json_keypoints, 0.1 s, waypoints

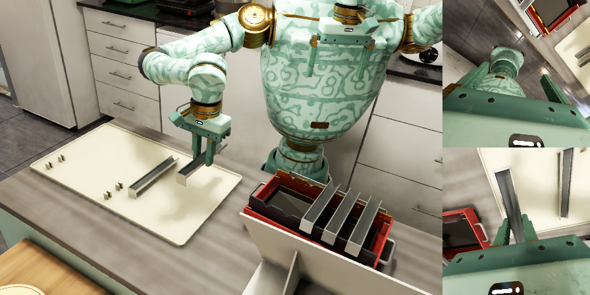R 461 -367 122, 5 -3 -100, -52 -85 0, 25. L 344 -59 307, 0 0 -100, 0 -100 0, 110. Base. Camera 1143 -341 617, -83 2 -56, -1 100 4
{"right": {"points": [455.1, -363.3, 241.3, 472.8, -347.6, 121.5, 449.1, -386.3, 121.6]}, "left": {"points": [344.4, -59.0, 427.1, 344.4, -123.8, 307.0, 344.1, 6.2, 307.2]}, "base": [0.0, 0.0, 0.000]}

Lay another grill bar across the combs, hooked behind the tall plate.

{"right": {"points": [468.1, -332.1, 244.3, 477.1, -326.6, 124.3, 467.0, -343.8, 124.4]}, "left": {"points": [343.8, -58.8, 427.2, 343.9, -123.7, 307.1, 343.6, 6.3, 307.2]}}
